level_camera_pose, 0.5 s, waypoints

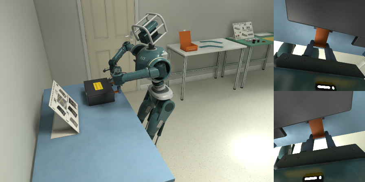R -251 880 1909, 1 100 -1, -31 2 95, 36. L -189 879 1719, 0 100 0, -30 0 95, 36. Base. Camera 945, -1 46 89, 100 3 0
R437720727501600499469502595036 L453720680500600500470500595036 B500500500

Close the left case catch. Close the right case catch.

R436717727501600499469502595032 L451717680500600500470500595032
